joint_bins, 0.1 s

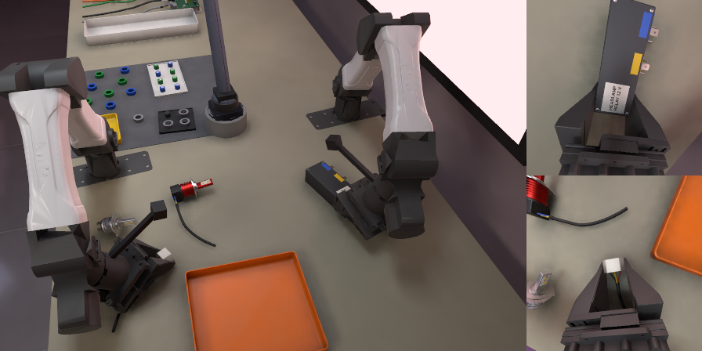R joints -9 33 103 66 60 52, 352 -228 15, -23 54 -81, 91 40 0, 31. L joints 19 40 83 76 79 31, 340 146 15, -36 -8 -93, -23 97 1, 48. Camera 878 -241 699, -67 26 -69, 36 93 1

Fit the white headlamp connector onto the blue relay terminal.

128 127 127 130 128 128 73 133 118 128 128 133 124 127
